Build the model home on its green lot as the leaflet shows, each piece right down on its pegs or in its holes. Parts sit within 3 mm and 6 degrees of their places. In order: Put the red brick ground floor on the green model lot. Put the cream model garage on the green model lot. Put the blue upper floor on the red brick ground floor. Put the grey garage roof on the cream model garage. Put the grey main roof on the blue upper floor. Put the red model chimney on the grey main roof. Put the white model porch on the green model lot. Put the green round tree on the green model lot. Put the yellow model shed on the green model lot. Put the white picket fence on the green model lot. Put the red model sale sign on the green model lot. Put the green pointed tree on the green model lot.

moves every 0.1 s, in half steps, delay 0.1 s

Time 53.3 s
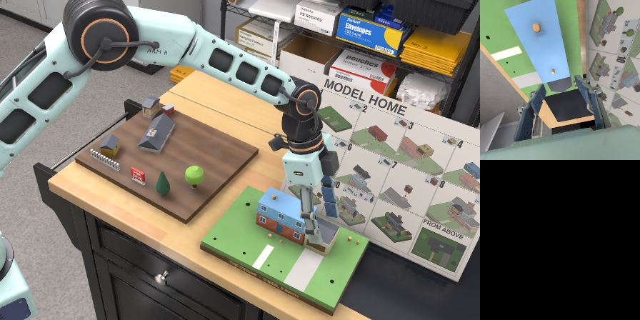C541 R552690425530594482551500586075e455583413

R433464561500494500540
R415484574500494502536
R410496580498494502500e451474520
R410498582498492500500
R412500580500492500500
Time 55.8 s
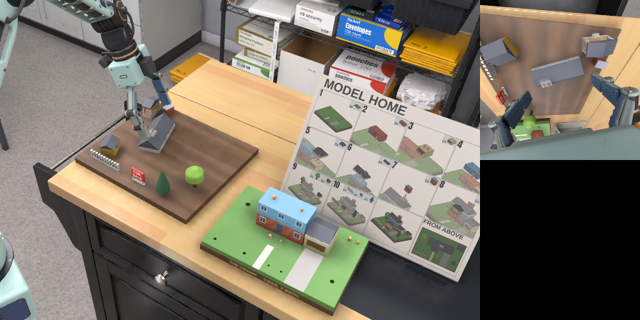C541 R459696509535593491524501597134e412580446

hold
R500502500
R500518500
R498534500502500500500
R498540500
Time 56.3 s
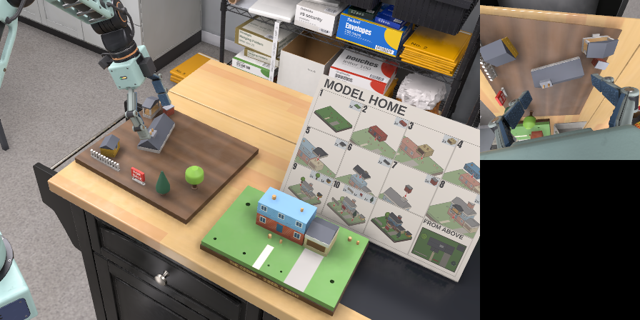C541 R459698509535593491524500597134e412580447

R500536498
R502526500
R500514500
R500504502
hold
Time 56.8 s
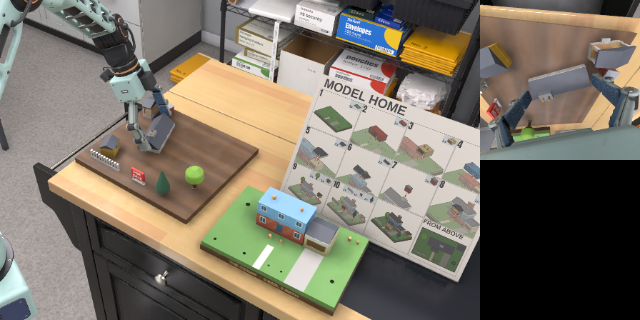C541 R458706509535593492524500597134e412583450

R500500500500500500473
hold
hold
hold
hold
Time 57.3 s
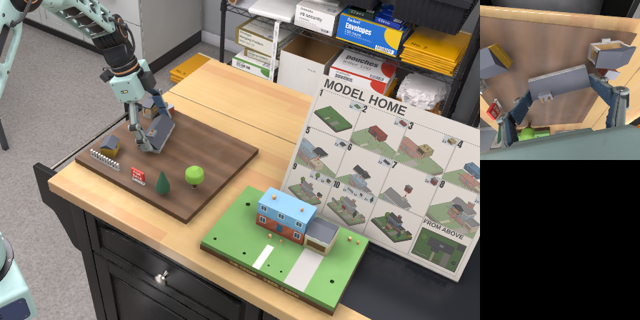C541 R458706509535593492524500597118e412583450

hold
hold
hold
R502476498500496500500
R504450496500488500500
R513420485500478500500
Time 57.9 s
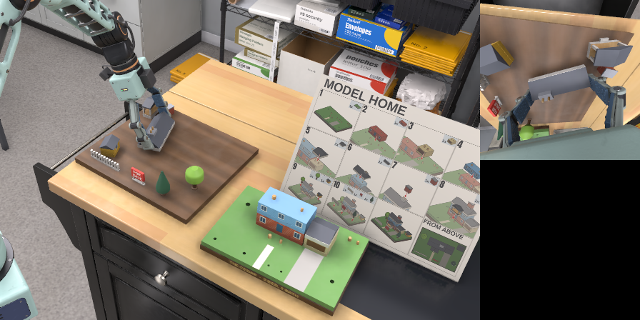C541 R459703509535593493521499598117e412582449

R529404471500470500500
R550410450500464502500
R569430433498464500500
R583456422498464500500
R588474418498462500500
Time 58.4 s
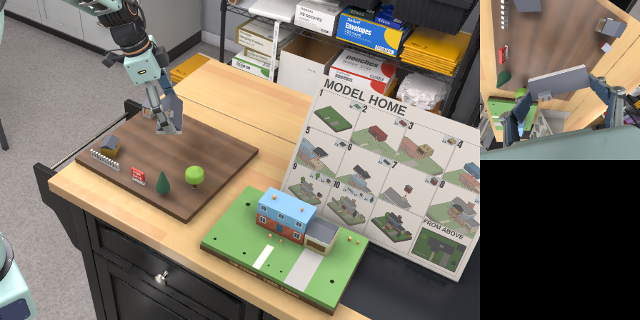C541 R471681497535593504491499600117e415567429

R590488414500462500500
R592496412500462500500
R590500414498464500500
R592500414498464498500e547498438
R590500414498462498500
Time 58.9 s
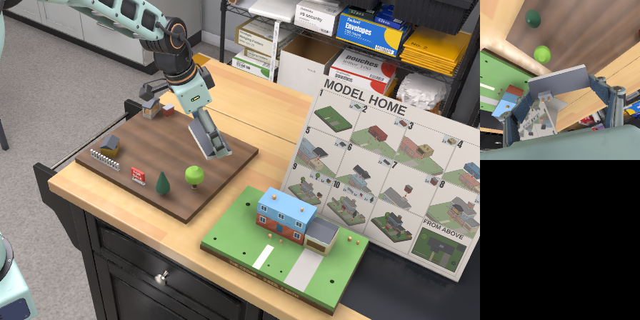C541 R496679473531594515457500590117e424562411

R592500410500462500500
R592500414500462500500
R592500412500462498500
R586502416498464498500
R581504422500466500500
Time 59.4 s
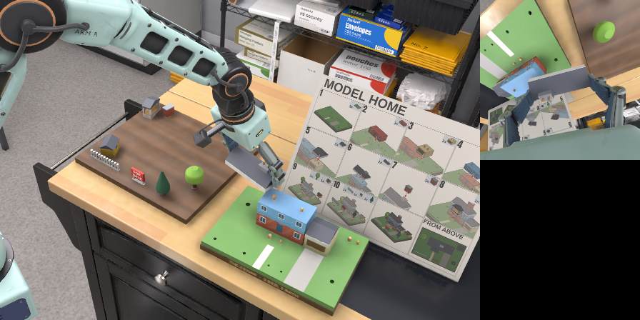C541 R520679450524594526428500570117e439565393

R567506435500472500500
R554508448500478498500
R535512466498484498500
R521514479500490498500
R510510492
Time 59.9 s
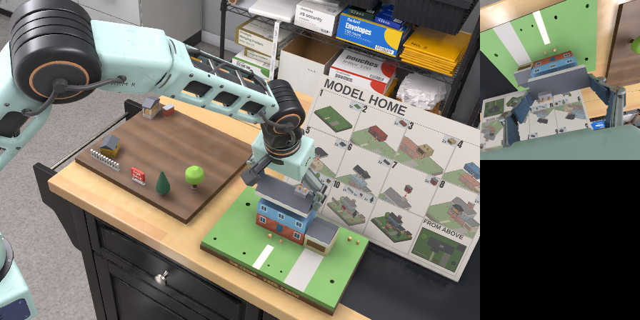C541 R534682436518594530415499552117e452573380

R502504498500498500500
hold
hold
hold
R498500502
R498502502
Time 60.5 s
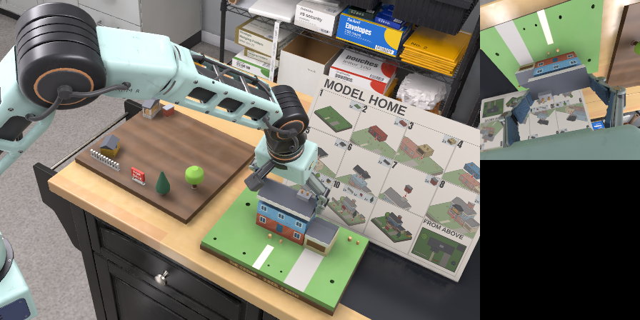C541 R535683435518594530414500551117e453574379

R498504502
R498506500
R500506500
R500504500
R500506500
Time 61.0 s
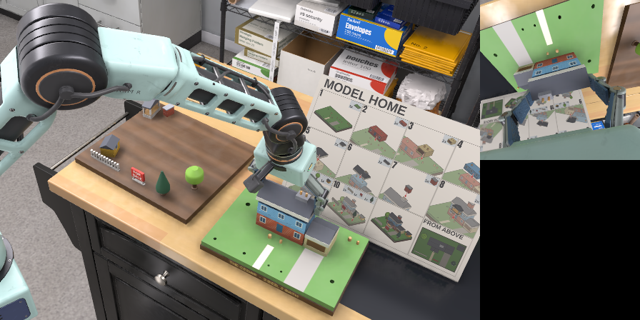C541 R535684435518594530414500551117e453575379

R500508500
R500510500
R500508500
R500506500
R500504500
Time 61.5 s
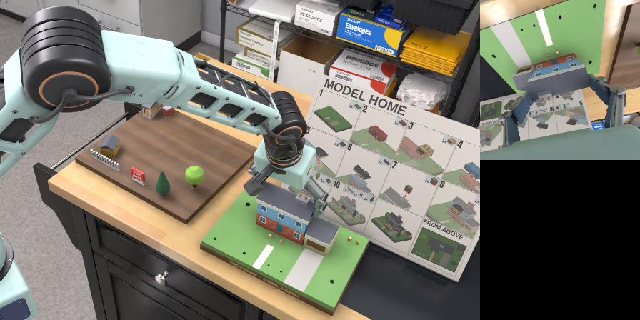C541 R535686435517594531414499551117e454575379

hold
hold
R500500500500500500500
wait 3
R500500500500500500515
hold
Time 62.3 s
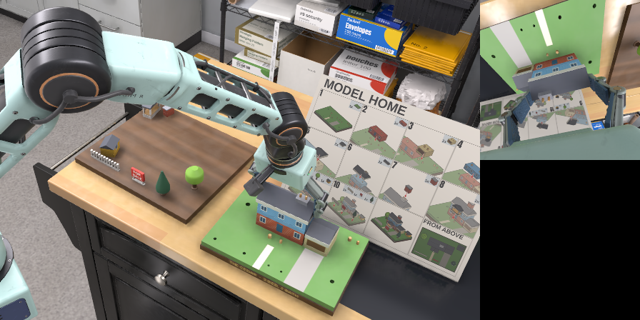C541 R535686435517594531414499551117e454575379

hold
hold
hold
hold
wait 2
R500480500
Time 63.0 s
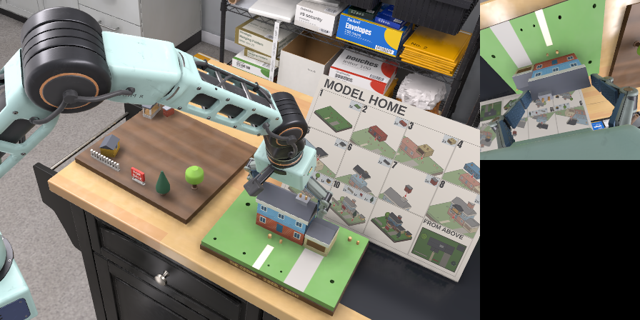C541 R535686435517594531414499551132e454575379

R498456502500498498500
R489438513498494498500
R477432529496488500460
R457450560496478502460
R438476587494468502460
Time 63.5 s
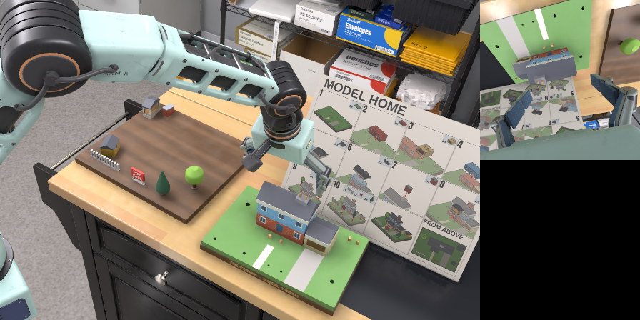C541 R532672440516594531411500545129e449571380

R429492601494464502460
R427496603496464502460
R428500597496466502460
R426502599498464502461
R427500601498464502500
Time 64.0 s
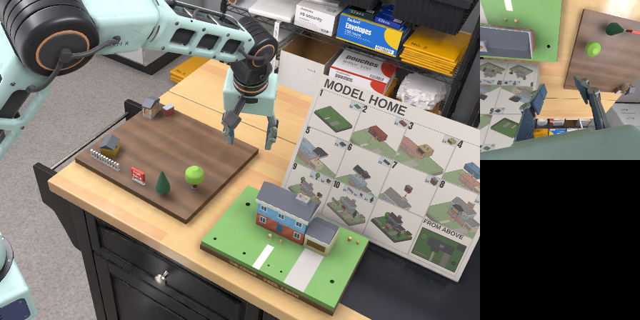C541 R512670467504595530401500514062e448570390

R428498599500464502500
R429500601500464502500
R429500601502464502500
R427500603502464502500
R428500599502466502500
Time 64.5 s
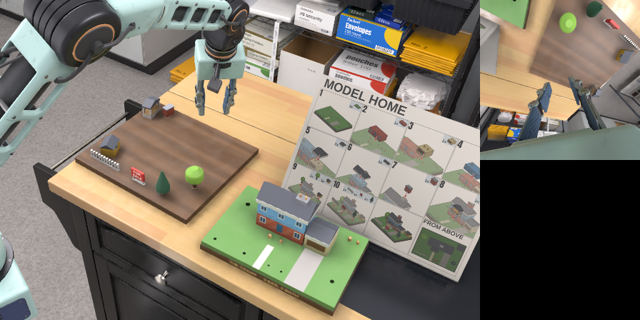C541 R493670494493596529402498480044e451575403

R426502599504464502500e517538557
R428506599506464502500e517542559
R432520597506466502500e513548565
R432534595506466502500
R444554579508468502500
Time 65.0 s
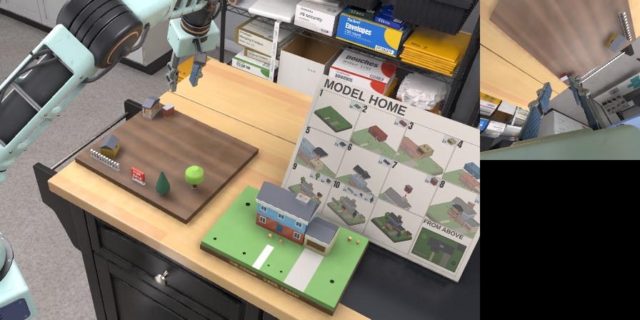C541 R473674521481594527414498449044e455586420

R457568562508470502500
R476570537508476502500
R487564521506480502500
R496548508506486502500
R498534502504492500500
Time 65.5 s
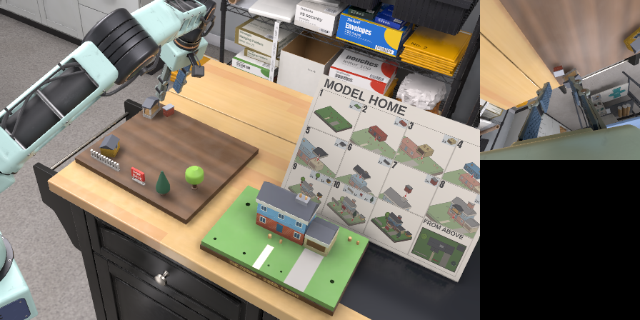C541 R464691534473593526429499429044e458601433

R500518498502496500500
hold
R502500500
hold
R500502500
R500516500498502500500
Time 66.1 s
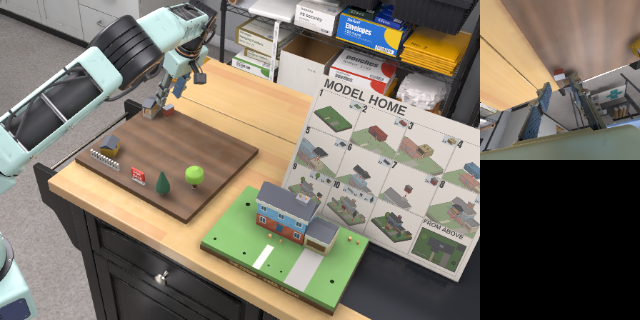C541 R464694534472592527431500427044e459604433

R502534498498502502500
R502540498
R502536498
R500524500
R500514502
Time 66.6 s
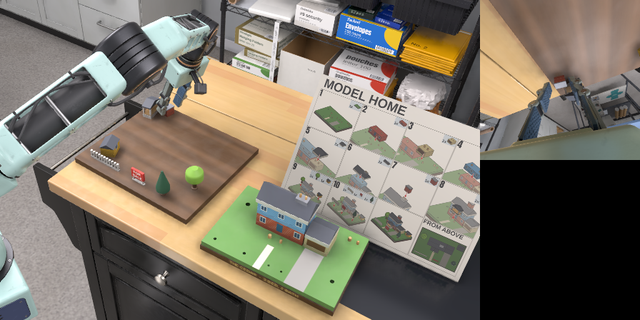C541 R465702533471592526431499428044e461608435

R500506500
hold
hold
R500500500500500500472
hold
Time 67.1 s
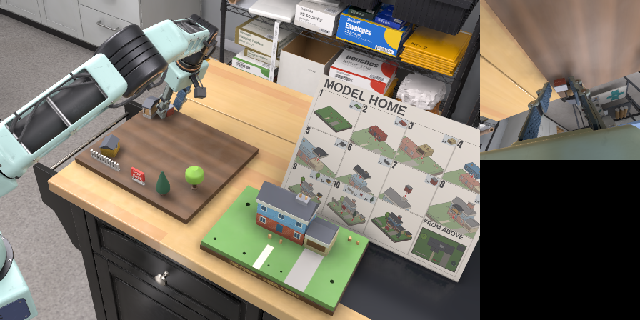C541 R464703533472592526431499428044e461608435

hold
hold
hold
hold
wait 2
R502476500500506500500
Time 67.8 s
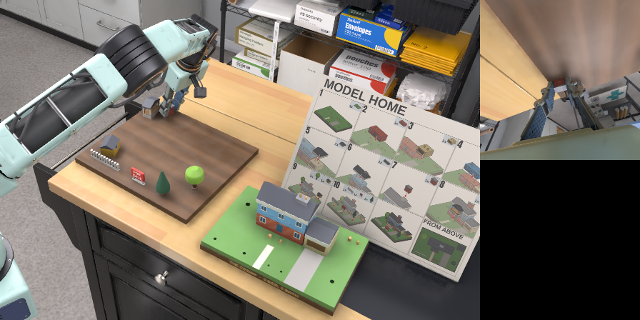C541 R464704533471592526431499428026e461609435

R502448498500512500500
R506416492500520500500
R511398481500526500500
R524392465500530500500
R538396446498532500500
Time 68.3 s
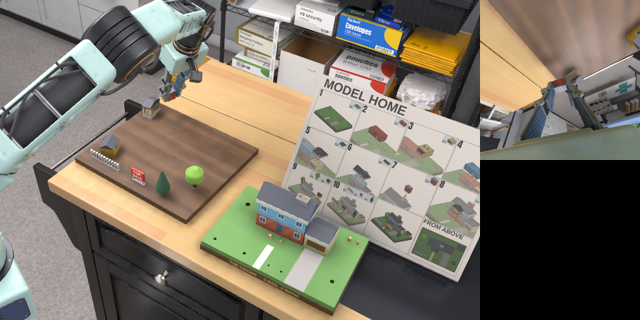C541 R466687532476592530421500439026e458597429

R551418428498532502500
R560444415498532502500e490446420
R572466403500534500500
R575484396500532500500
R573496399498532500500
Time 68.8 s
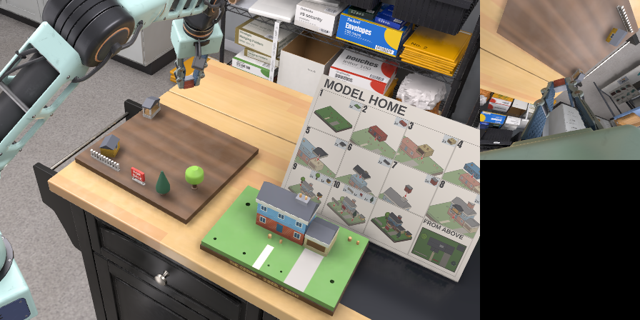C541 R481667511487592537406500466026e453578409

R575500398498534500500
R573500397498532500500
R575500394498532500500
R575502398500532500500
R573502399500532500500
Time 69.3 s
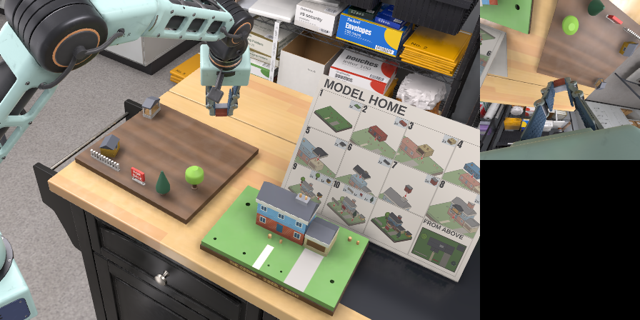C541 R501666483499592539400500496026e448571392

R573500397498534500500
R573500397498534500500
R573500399500534500500
R575500396500534500500
R572502401498532498500
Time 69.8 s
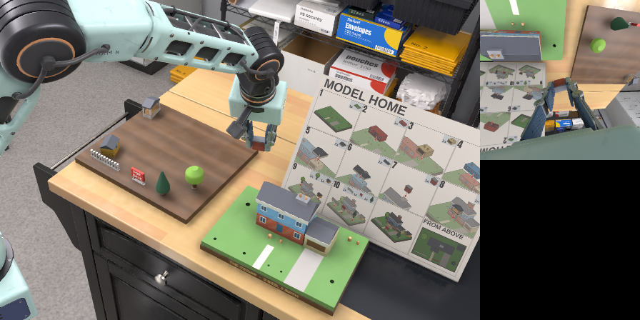C541 R521667455510592537404500527026e446568382

R566504411498528498500e509508474
R557506425500524498500
R545510438500520500500
R528512461500514500500
R517514477498508498500
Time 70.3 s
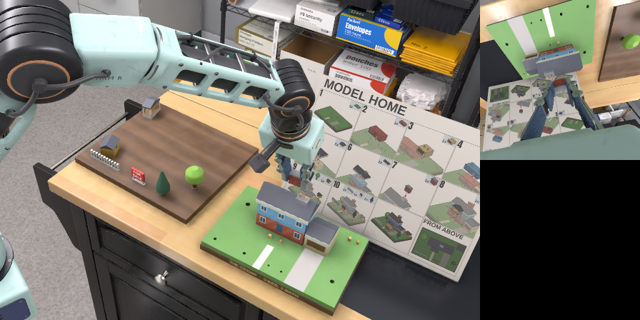C541 R537668432519592534414500550026e448571376

R508510490498504498500
R500504498500502500500
hold
hold
hold
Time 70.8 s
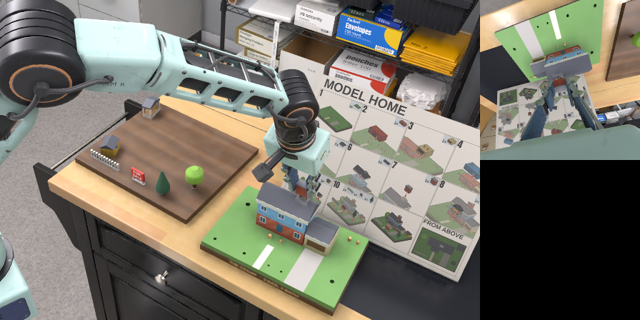C541 R539670429521592532416500554026e449571375

R502504502
R504508502
R504508502502500500500
R502506500
R500504500
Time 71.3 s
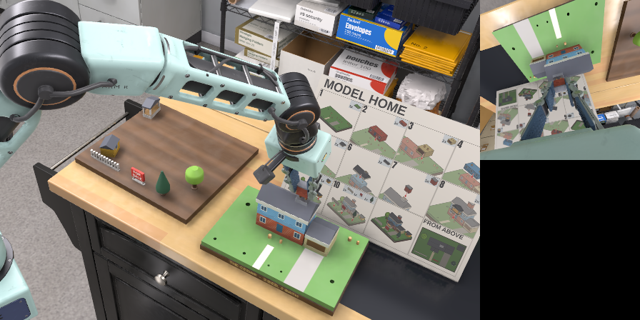C541 R540671430521592533416500554026e450572375

R498506500
R500508500
R500510500
R500510500
R500508500
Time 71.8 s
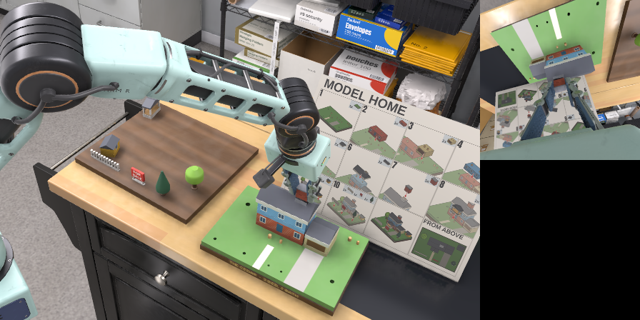C541 R540673429521592533416500554026e450572375

R500504500
hold
hold
R500500500
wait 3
R500500500500500500515
hold
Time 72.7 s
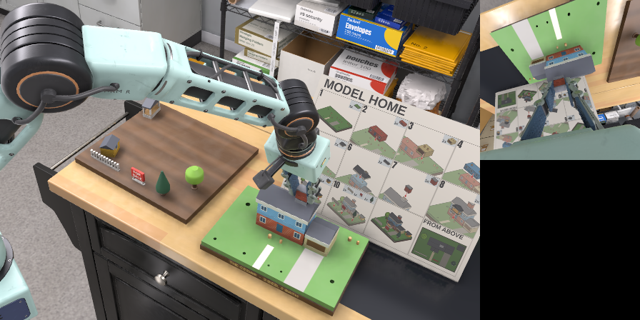C541 R540674429521592533416500554026e450573375

hold
hold
hold
hold
R500480500
R496460504500500500530
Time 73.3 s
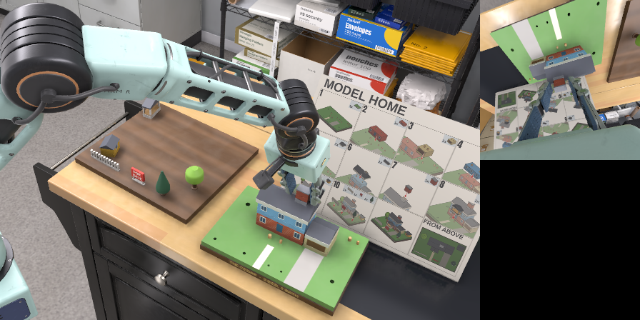C541 R540674429521592533416500554042e450573375

R483448519498506502500
R466450540498514504500
R445464565496522506500
R428484581496528506500
R422496592496530506500
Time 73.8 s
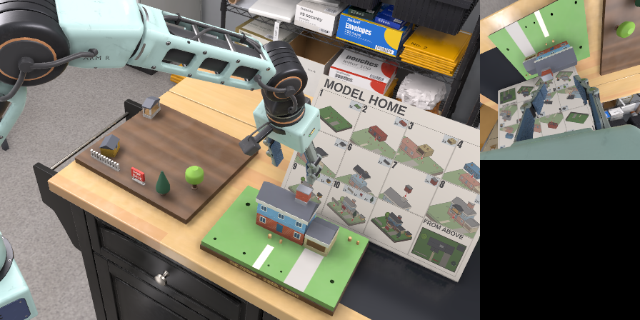C541 R533662437522593530421499562071e442566381

R422498592496530506500
R424498590496530504500
R422500592498530504500
R420500594498532504500
R420502592498532504500
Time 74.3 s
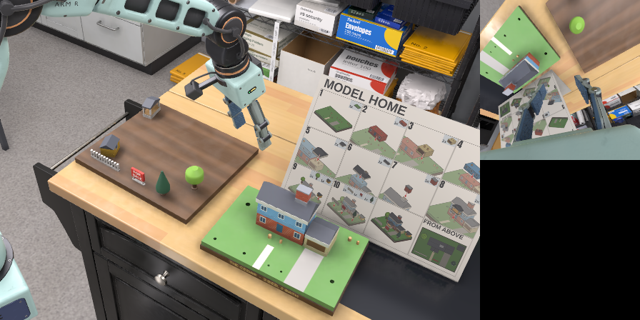C541 R512662462525595520442498581072e431561396

R422500592498532502500
R422500592498532502500
R424500592498532502500
R424500590498532502500
R422500592500530500500
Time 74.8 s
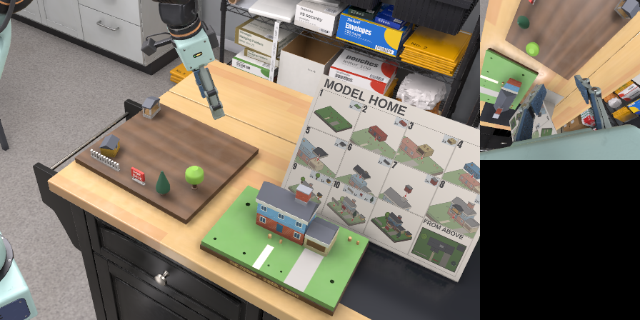C541 R491662488528596510469499595072e426563411

R422500592500530498500
R420500594500532498500
R422502592500532498500
R422510592500530498500e486550585
R424524590500530496500e484560589
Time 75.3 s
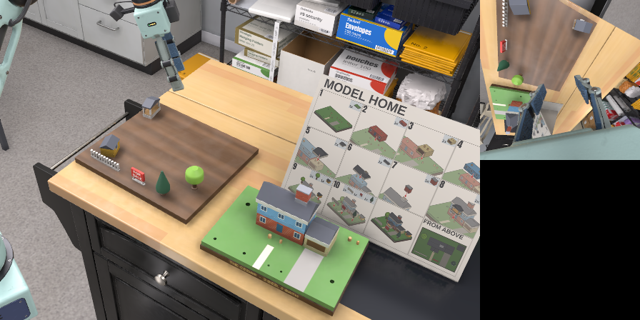C541 R470662512530595500497501600072e422570431

R432546583500532496500
R437564575500530496500
R455580556500528494500
R468586540502526494500
R483580521502520496500
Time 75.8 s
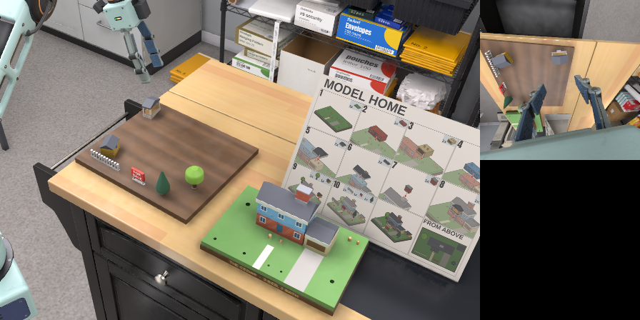C541 R452675533533594489526502597072e416590455

R492566510502516496500
R498548506502512498500
R500532502502508498500
R500516500
hold
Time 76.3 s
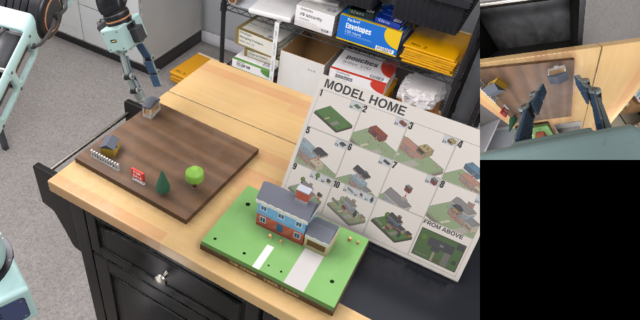C541 R450692536534593485540500592072e413602462

hold
R500500500
R500504500
R500518498
R500534498
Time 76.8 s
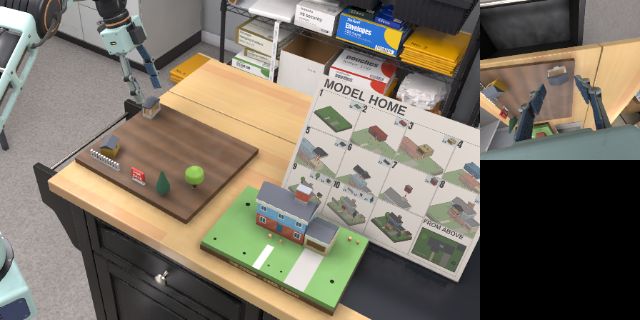C541 R450692536535593485540500592072e413601462

R500548500498500498500
R500552500
R500536500
R502518500
hold
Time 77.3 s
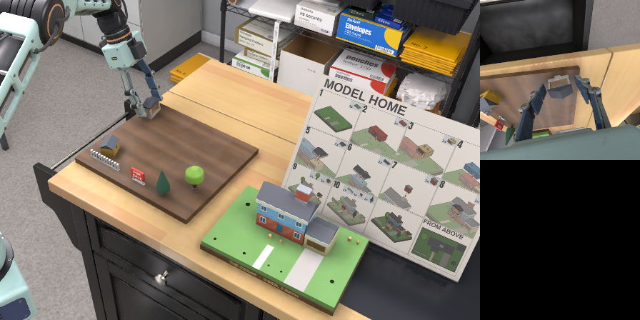C541 R450703536535592484540500592072e413606465

hold
R500500500502500500469
hold
hold
hold
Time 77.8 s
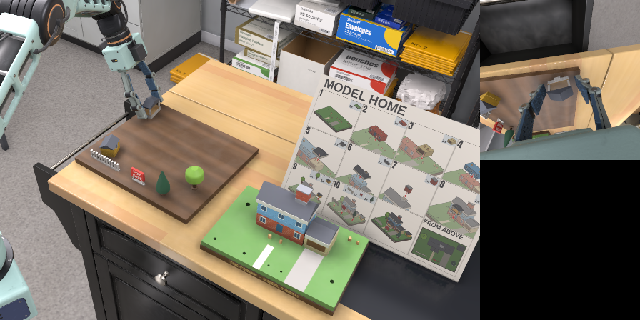C541 R450704536535592485540499592072e413606465

hold
hold
hold
R500500500
hold
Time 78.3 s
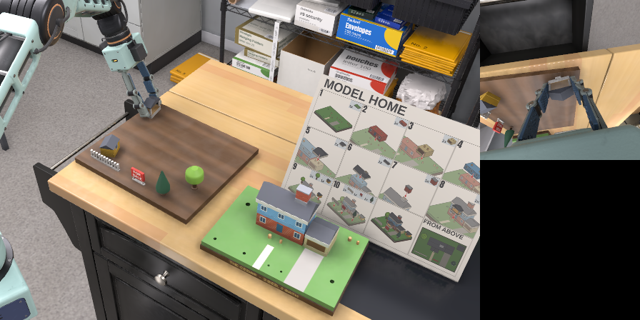C541 R450704536535592485540499592050e413606465

hold
R500478500500496500500
R502452498500490500500
R506420492500482500500
R511402481498476500500
R522394465498472500500e515414437
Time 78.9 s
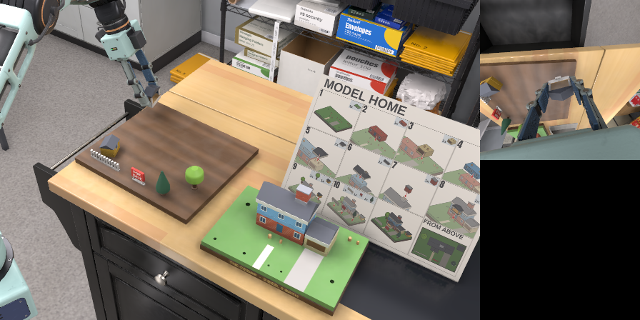C541 R451691535537592489531499595050e413599461

R534400448498470500500
R549418430500470502500
R556442415500470502500
R566466405498470500500
R570482401498470500500
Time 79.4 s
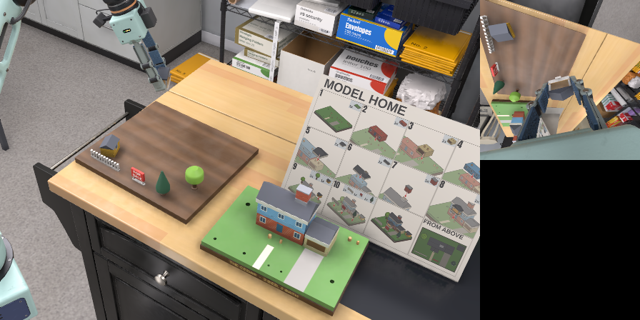C541 R462670518538592500502499600050e417575439

R570494401498470500500
R568498401498470500500
R568500401498470500500
R568502401498470500500
R569502399498470500500
